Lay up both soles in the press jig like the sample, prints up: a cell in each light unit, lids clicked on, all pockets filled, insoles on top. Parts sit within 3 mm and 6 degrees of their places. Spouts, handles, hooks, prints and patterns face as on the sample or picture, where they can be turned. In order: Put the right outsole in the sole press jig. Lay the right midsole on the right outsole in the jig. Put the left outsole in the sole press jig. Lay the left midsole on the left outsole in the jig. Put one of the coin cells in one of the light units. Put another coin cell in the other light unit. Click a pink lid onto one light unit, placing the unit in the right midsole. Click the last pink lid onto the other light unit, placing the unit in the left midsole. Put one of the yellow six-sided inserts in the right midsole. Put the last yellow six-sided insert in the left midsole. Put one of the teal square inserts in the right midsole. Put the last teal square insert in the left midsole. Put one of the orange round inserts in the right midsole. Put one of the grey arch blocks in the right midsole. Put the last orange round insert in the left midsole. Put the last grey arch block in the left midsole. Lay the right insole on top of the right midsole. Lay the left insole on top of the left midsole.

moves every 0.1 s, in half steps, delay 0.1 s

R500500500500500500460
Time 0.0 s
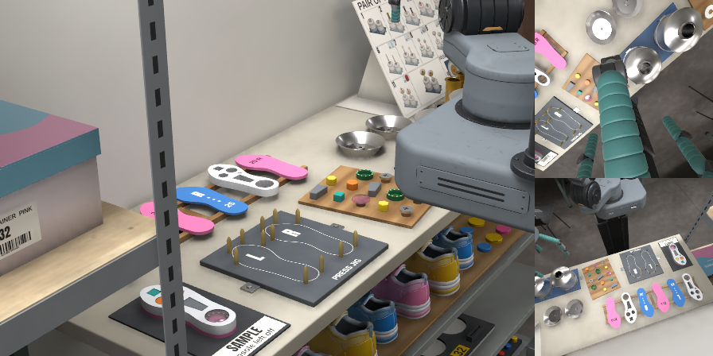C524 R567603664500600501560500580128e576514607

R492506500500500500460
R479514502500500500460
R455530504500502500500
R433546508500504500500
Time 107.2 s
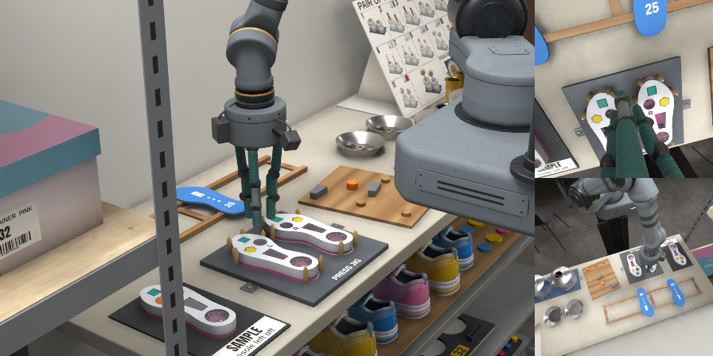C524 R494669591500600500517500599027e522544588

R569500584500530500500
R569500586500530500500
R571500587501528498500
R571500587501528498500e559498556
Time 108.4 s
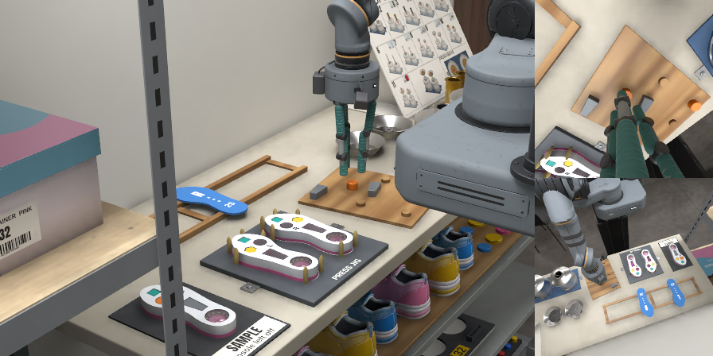C524 R537671643499600499567501574027e555544625

R500514500
hold
hold
R500500500
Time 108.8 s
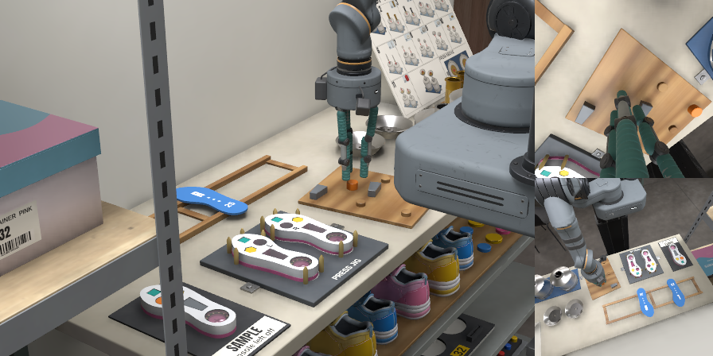C524 R537674644500600500567500574027e555546627

R500502500
R499510498
R499518498
R499518498
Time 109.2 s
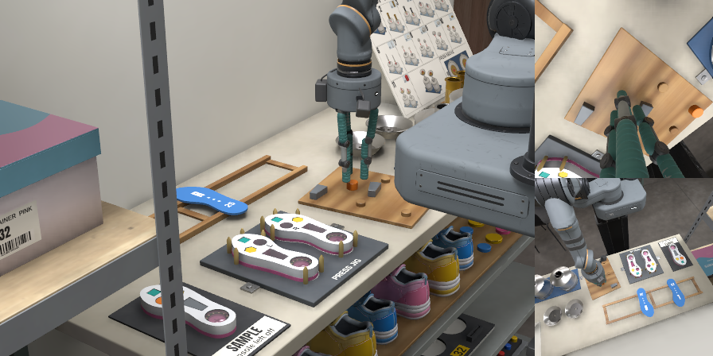C524 R537676644500600500567500574027e555547627

R498514499500500500490
hold
R500504500
hold
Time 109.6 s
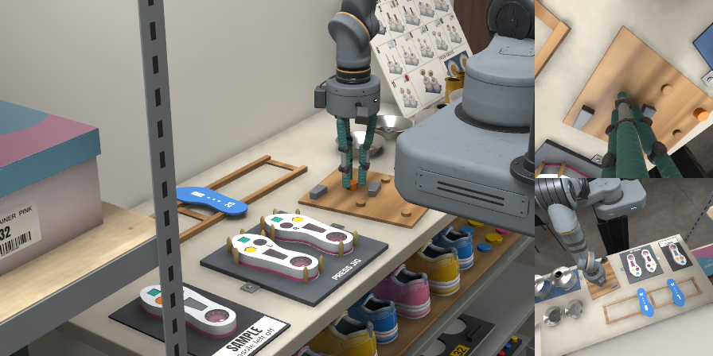C524 R537678643500600500567500574022e553549628

hold
R500486500500500500495
R499468496
R487452480
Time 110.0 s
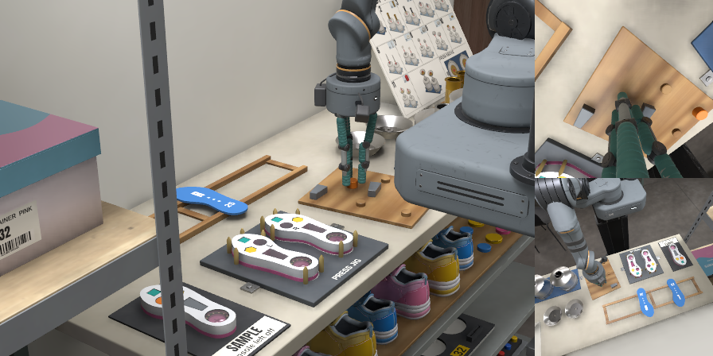C524 R537676644500600500567500574021e554549627

R473446457500496500500
R456462435500492500500
R446484420498488499500e463488448
R441498415498484499500e455496446
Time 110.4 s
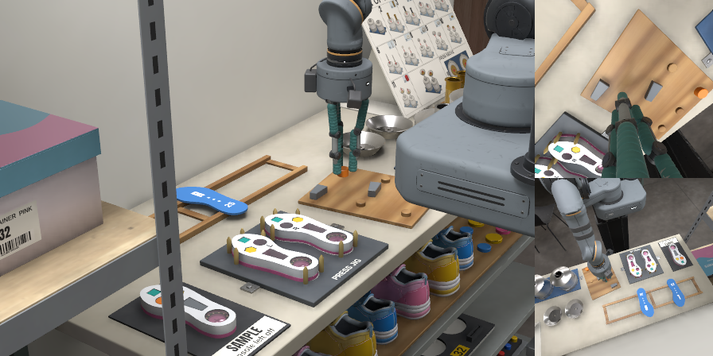C524 R530667633500600500564500577021e552540619

R442500413498484499500e453500445
R442500413500484500500
R442500413500484500500
R442500413498484501500
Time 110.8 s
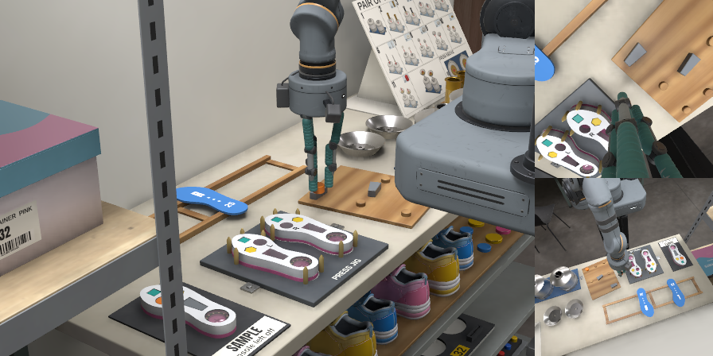C524 R517667614500600501554499584021e542539606

R443502415498486501500
R450508427500490500500
R460514443500494500500
R476520466
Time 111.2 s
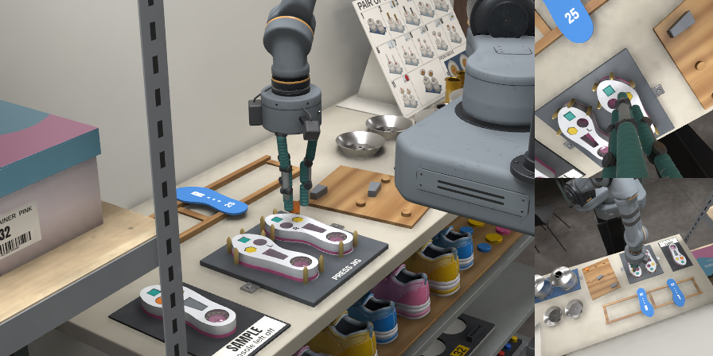C524 R506668597501600500546499589021e532540594

R491520487
R500512500
R501504502
hold
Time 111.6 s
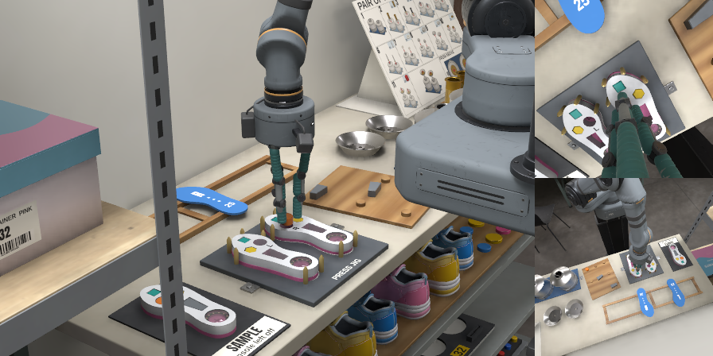C524 R504671594500600500546500589021e528543592

R500500500
hold
R500502500
R498506499
R498508499
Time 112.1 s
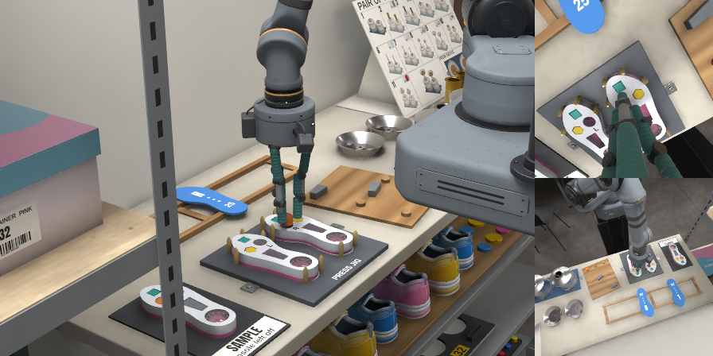C524 R504671594500600500546500589021e528543592

R500510500
R500510500
R500508500
R500508500
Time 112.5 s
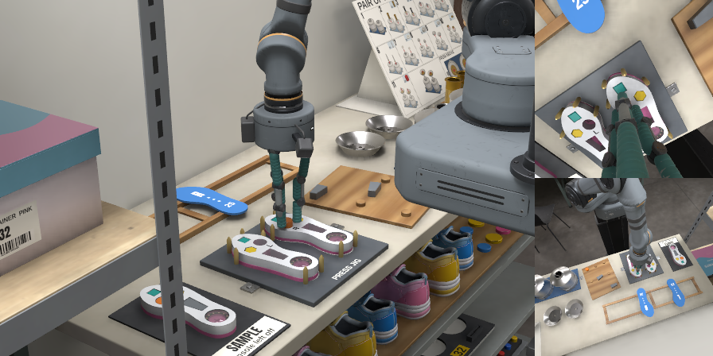C524 R504673594500600500546500589021e527545592

R502508501
R502506501
R502502501500500500510
R500502500500500500507
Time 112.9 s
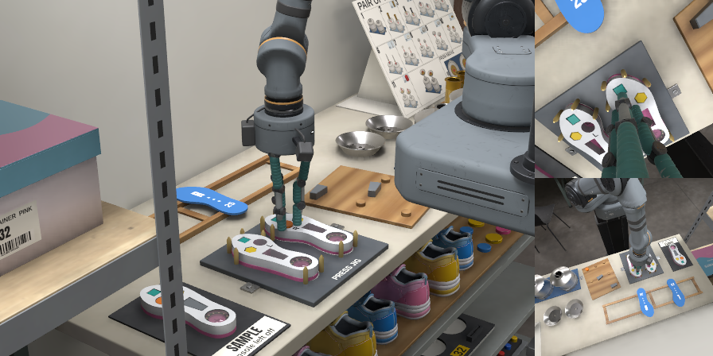C524 R504675594500600500546500589021e526546592

hold
hold
R500502500
hold
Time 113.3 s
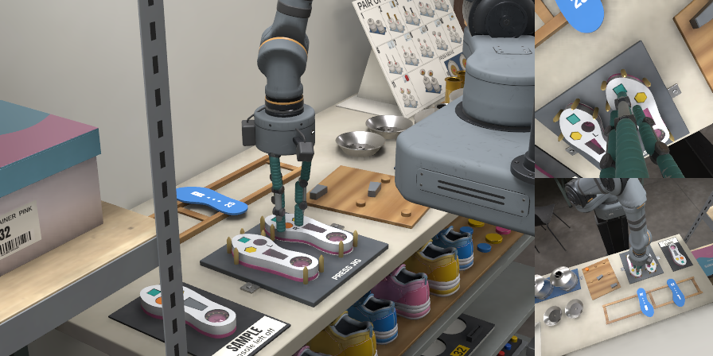C524 R504675594500600500546500589028e526546592

hold
R501486502
R504472507500500500506
R509472526500506500500
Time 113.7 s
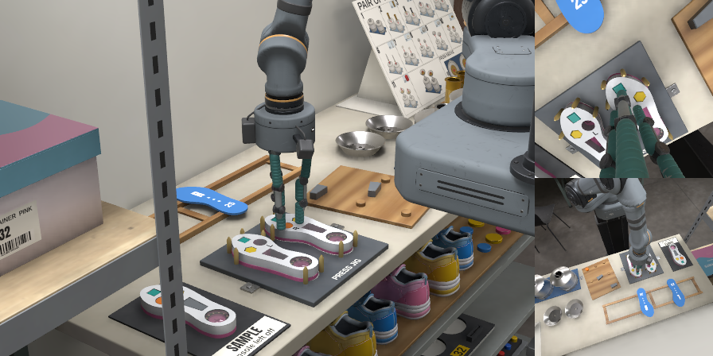C524 R504673594500600500546500589028e527545592

R518480545500516500500
R519488551498526499500
R518496547498532499500
R515498542500536500500
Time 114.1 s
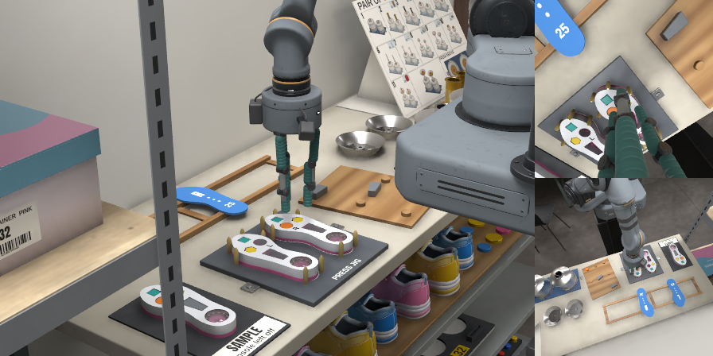C524 R507669603500600499558501582034e532541597

R516500540502538501500
R515500542502538499500
R517500542501536498500e522504525
R515500542500536500500
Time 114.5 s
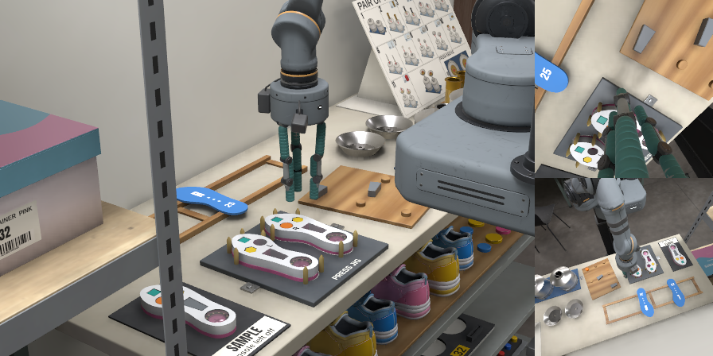C524 R511669612500600500578500562034e535542604

R518500540500536500500
R515500542502536501500
R515500542502536501500
R515500542500538500500
